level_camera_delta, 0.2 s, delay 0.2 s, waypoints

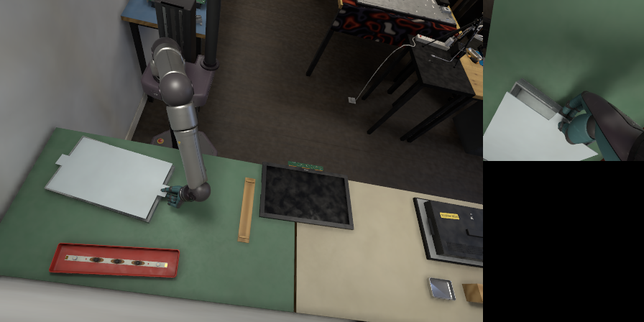R -160 1008 366, -91 32 25, 31 95 -8, 0, tips 14 45 122, 23 55 124, 5 55 125, -10 43 56, -22 42 51. Base. Camera 1922, 15 87 46, 99 -16 0

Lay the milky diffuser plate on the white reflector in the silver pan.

R498514501494501480500t506544467i497480490m499477485r500500500l501499501 B500500500
